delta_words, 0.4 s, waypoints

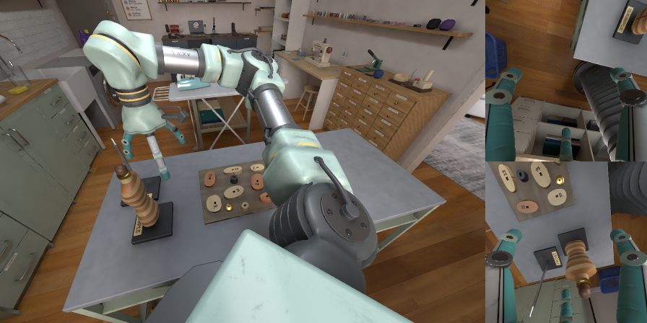R -222 309 364, 0 100 0, -52 0 -85, 142, tips 0 -82 147, 71 41 147, -71 41 147. L -488 273 45, 0 100 0, 52 0 86, 142, tips 0 82 147, 71 -41 147, -71 -41 147. Base. Head -59 42. Camera 597, 0 67 74, 100 0 0

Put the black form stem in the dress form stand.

R right 13 down 14 away 10 tipnear 1 cw 4 close 13t500511500i491494500m509494500 L right 0 B500500500
